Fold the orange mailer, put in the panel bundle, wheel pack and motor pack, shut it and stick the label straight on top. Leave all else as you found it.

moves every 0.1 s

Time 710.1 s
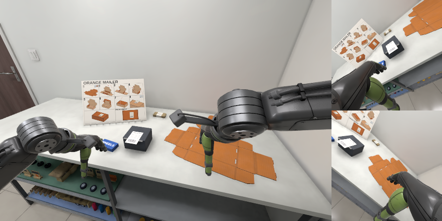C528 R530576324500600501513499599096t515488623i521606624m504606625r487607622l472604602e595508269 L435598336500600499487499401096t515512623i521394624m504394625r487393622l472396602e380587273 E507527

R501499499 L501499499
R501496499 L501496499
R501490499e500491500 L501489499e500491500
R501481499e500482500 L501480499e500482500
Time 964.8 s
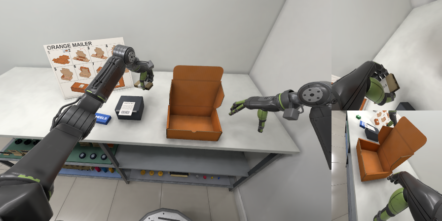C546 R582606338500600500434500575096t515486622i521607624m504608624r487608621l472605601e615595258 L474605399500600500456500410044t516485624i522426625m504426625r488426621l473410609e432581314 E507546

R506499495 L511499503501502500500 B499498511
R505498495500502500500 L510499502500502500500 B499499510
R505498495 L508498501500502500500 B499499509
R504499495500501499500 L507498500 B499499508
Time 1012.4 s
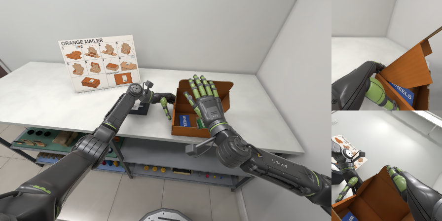C546 R530590344491559580478420556030t555604575i527644597m505653602r482646597l460623585e610597265 L512621366565559451440500420096t515513623i521393624m503392625r487392621l472395601e438604302 E507546

R500501500
Rr500499501
Rm499500500
Rr500499502
R500501499
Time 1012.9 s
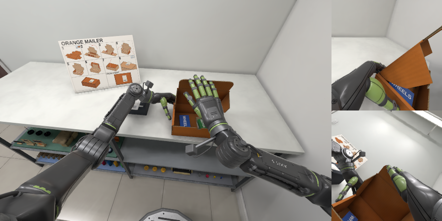C546 R530590344491559580478420556030t555604575i527644597m504654601r482646596l460623585e610598265 L512621366565559451440500420096t515513623i521393624m503392625r487392621l472395601e438604302 E507546

R500502499500500500500m500499501
R499502499r500496504
Rr500495505
Rr500497503
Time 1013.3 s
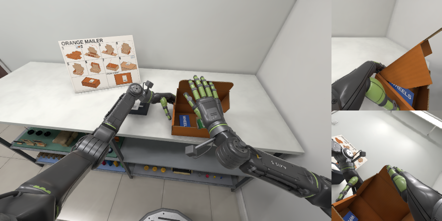C546 R530591344491558581478420556030t555604575i527644597m504654601r482646597l460623585e610598265 L512621366565559451440500420096t515513623i521393624m503392625r487392621l472395601e439604302 E507546

Rm500499502
R500502500500500500500
R500506495502500500500
R499510491504500499500m500498502r501497503
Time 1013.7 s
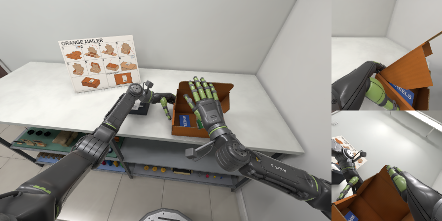C546 R530592343491556583478418553030t555604575i527644597m504655600r482646596l460623585e610599263 L512621366565559451440500420096t515513623i521393624m503392625r487392621l472395601e439604302 E507546

R499512490505501499500m500497503
R499512491505501500500m500498502r500497504
R499511493503500500500m500498502r500496504
R499511496502500500500m500497503
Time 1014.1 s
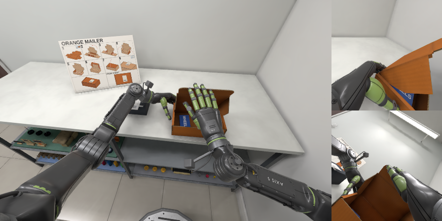C546 R529596339492549587477414546030t555604575i527644597m504654601r482646596l460623585e610604258 L512621366565559451440500420096t515513623i521393624m503392625r487392621l472395601e439604302 E507546

R500511500
R500511503499500500500i499499501
R501509504m500496504r500497504
hold
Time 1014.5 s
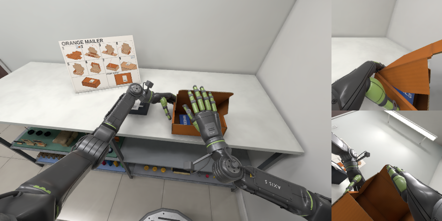C546 R529598340491547588477413544031t555604575i527644596m504655599r482647594l460623585e609605256 L512621367565559452440500420096t515513623i521391623m503392625r487392621l472395601e439604302 E507546

Ri499498502r501495506
Rm500493508r501494507
R500505502498501500500r501493508 Li501503501
R500509502500501500500m500492509r501493508
R501513501502501500500m501494507r501493509
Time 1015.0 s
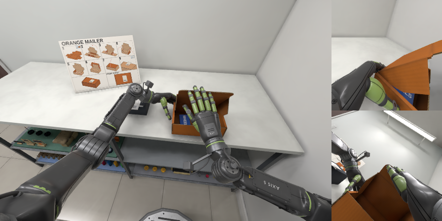C546 R529598340492545589477413543030t555604575i527643597m504655599r482647594l460623585e609606255 L512621367565559452440500420096t515513622i521392623m503392625r487392621l472395601e439604302 E507546

R501516501503501500500e498505495
R501516501503500500500r501491510 Li501504502
R501512502r500490512 Li501505502
Rm500493508r500489512 Li501507503
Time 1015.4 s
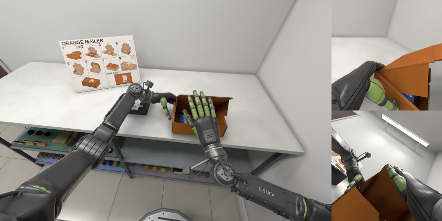C546 R529602339492537593476409534030t555604575i527643597m505655599r482648593l460623585e608608253 L512621367565559452441500420096t515514622i521390622m503392625r487392621l472395601e439604302 E507546

R501507503496501500500r500490512
Rm500493508 Li501508503
R501506505m500493509r501489512
R501501509493500500500 Li501508503
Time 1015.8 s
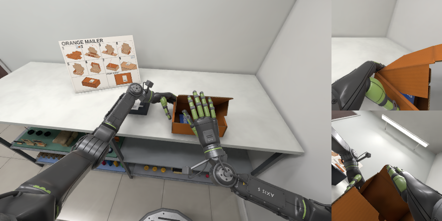C546 R529601339492536593476409533030t555604575i527642598m504655600r482648594l460623585e608608253 L512621367565559452441500419096t515514622i521390623m503392625r487392621l472395601e439604302 E507546

R502495513491500500500m500491510r501489512 Li501509503
R502492515490500501500
R501492515490500501500m501491510r501489511 Li501510503
R501494514490500501500m501491509r501489511 Li501509503
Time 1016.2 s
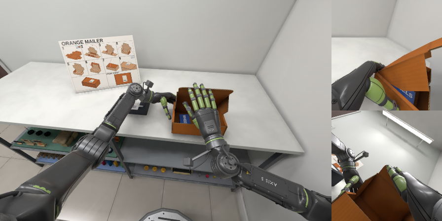C546 R529596344492543590477411540029t555604575i526641599m504654601r482646596l460623585e608605258 L512621367565559452441500419096t515513622i521392623m503392625r487392621l472395601e439604302 E507546

R502497512491501500500i500502498r501488511 Li501509503
R501504507495501500500m501492508r501487512
R500512502498500500500
R500516500499500500500i500503497r501487512 Li501509503
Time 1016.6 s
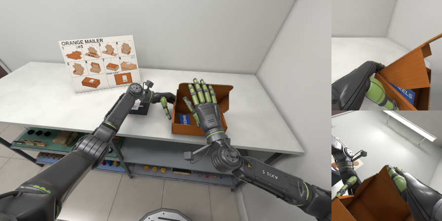C546 R530594346492544589476412541029t555604575i526642599m504653602r482645597l460623585e608604260 L512621367565559452441500419096t515513623i521393623m503392625r487392621l472395601e439604302 E507546

R501518501500501500500i500503497
R500519502500501500500i500503497r502486513
R500519503499501500500i500503497r502486513
R501517503m501491510r502486514
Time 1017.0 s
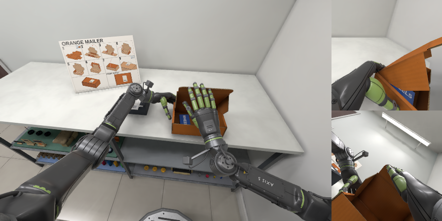C546 R530597345493537593476409534030t555604575i526643597m504655600r482647595l460623585e607607257 L512621367565559452441500419096t515513623i521392623m503392625r487392621l472395601e439604303 E507546

Ri500500499m501490511r502486514
Rm501489512
Ri500499501m501488513
Ri500504495m501488513r502485515 Li502511504
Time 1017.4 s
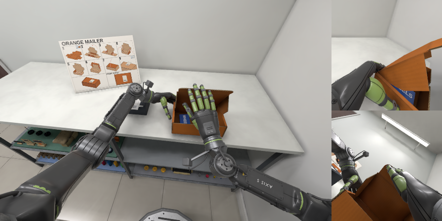C546 R530598345492536593476409533030t555604575i526642599m504656599r482647594l460623585e607608256 L512621367565559452441500419096t515513623i521392623m503392625r487392621l472395601e439604303 E507546

Rm501487513r502485515
Ri500504494m501487513r502485516
Ri500503495m501486514
Ri500503495r502483517 Li501511503
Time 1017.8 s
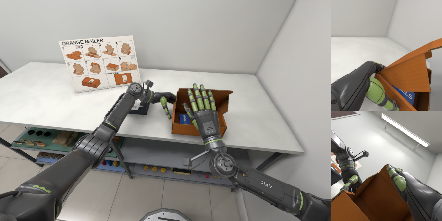C546 R530598345492536593476409533030t555604575i527643598m504655599r482648594l460623585e607608256 L512621368565559452441500419096t515513623i521393624m503392625r487392621l472395601e439604303 E507546

R501514505493500501500i500503494m501486514r502481518
R501517504492500501500i500503494m501485515
R501518505491501500500i500503493r502480518
R501517506r501481518 Li502509502
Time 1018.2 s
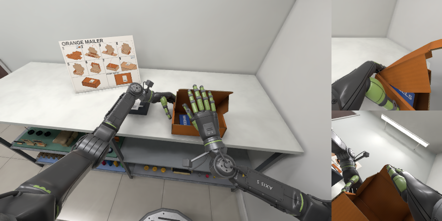C546 R529598344492536593476409533030t555604575i527643597m505655600r483647594l460623585e607608256 L512620368565559452441500419096t515513623i521394624m503392625r487392621l472395601e439604303 E507546

Ri500502494m501484516r501480519
Ri500501498r501484513 Li501506501
Ri500502500m500493506r501489508 Li500504500
Ri500498505m499497503r500493505 Li500501499
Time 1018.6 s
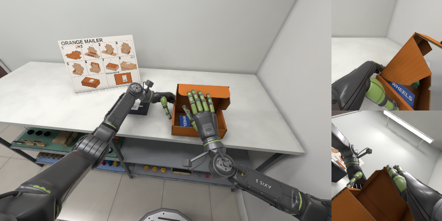C546 R530602345493541591476411538024t555604575i527646592m505640615r484631610l460623585e606608254 L512621367565558452441500419096t515513623i522399626m503392625r487392621l472395601e439604302 E507546

Rm499500500r500496503 Li500499499
Rm499503497r500499501 Li500497498
Rm499505496r499500500 Li500496498
R500506503497500500500m500508493r499502499e501497504 Li500495497
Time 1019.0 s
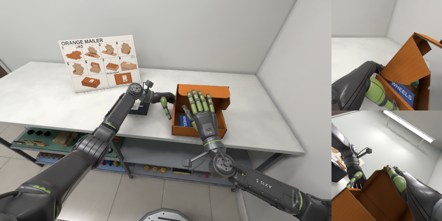C546 R530603345493542591476411539024t555604575i527643597m504642613r483633609l460623585e607608255 L512621367565559452441500420096t516513623i522396625m503392625r487392621l472395601e439604302 E507546

R500513506495500501500m500508493r500502498 Li500494497
R500518510493500501500m500506494r500502498 Li500493496
R500519512492499501500m500504495r500501499 Li500494496
R500516514492499501500m500501499r501500500 Li500494496
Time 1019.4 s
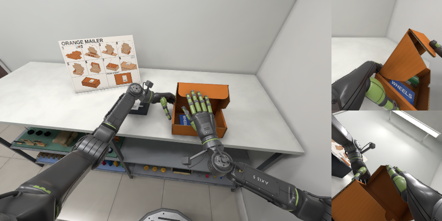C546 R530608348492547588477414545028t555604575i527643597m504651606r482641602l460623585e606608257 L512621367565559452440500420096t516513623i521391623m503392625r487392621l472395601e439604302 E507546

R501513515491500501500m500502497r501500500 Li500495497
R500501501491500500500m500502497r501500500 Li501496497
R498485480492500500500m500502497r501500500e510488503 Li501497497
R497472469490500501500e513484505 Li501497497
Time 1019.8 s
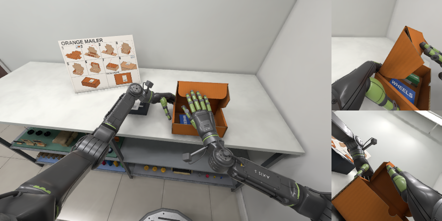C546 R530610347491558581478419555029t555604575i527643597m504652604r482643599l460623585e607605258 L512621366565559451440500420096t515514622i521387621m503392625r487392621l472395601e439604301 E507546

R497464469488500501500r500501499e511481512 Li500502501
R497459476486500501500m500502496r500501499e507477521 Li500505503
R498456484484500501500m500503495 Li499507504
R497457492482499501500m500503496r500501499
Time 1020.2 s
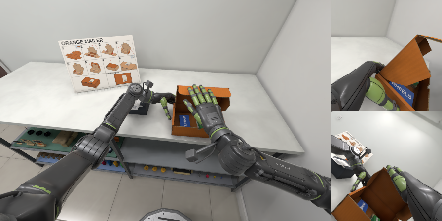C546 R529593337490573568480432570029t555604575i527643597m504652604r483644598l460623585e610596267 L512621366565559451440500420096t515514622i521391623m503392625r487392621l472395601e438604302 E507546

R497459499482499501500 Li500502501
R496464511482501499500
R493472525482502498500
R490477534482502498500e473468538
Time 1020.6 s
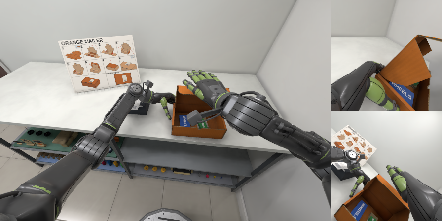C546 R527579341492588546481453586029t555604575i527643597m504652604r483645597l460623585e603582284 L512621366565559451440500420096t515513623i521393624m503392625r487392621l472395601e438604302 E507546

R490480537483503498500e473468533
R490479537483503498500e469469530
R491480537483503498500
R494486525489502498500
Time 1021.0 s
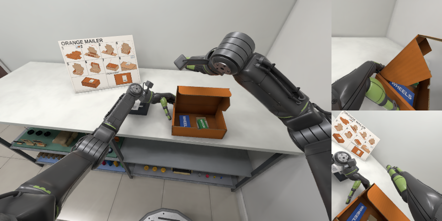C546 R524571357496598520483479596029t555604575i527643597m504652604r483645597l460623585e590568297 L512621366565559451440500420096t515513623i521393624m503392625r487392621l472395601e438604301 E507546

R497494509
hold
hold
hold
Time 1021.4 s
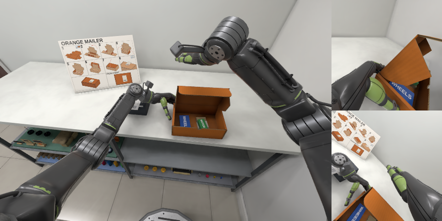C546 R523569359497598517484483597029t555604575i527643597m504652604r483645597l460623585e587566299 L512621366565559451440500420096t515513623i521393624m503392625r487392621l472395601e438604301 E507546

R500500500
Rt501500500m500502498
Rt518487505i499498503m500499500r500499500
Rt530457520i497493506m500494503r501498501l501500500
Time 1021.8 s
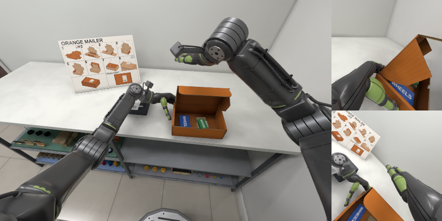C546 R523570359497598517484482597030t557603575i527643597m504653603r483645597l460623585e588566299 L512621366565559451440500420096t515513623i521393624m503392625r487392621l472395601e438604301 E507546

Rt517424535i495491507m500488504r503493505l504501500
Rt478403535i496490507m500485503r504492505l507502499
Rt437405514i497493504m500486501r503492504l507502498
Rt443436496i499496502m500492499r502496501l505501499
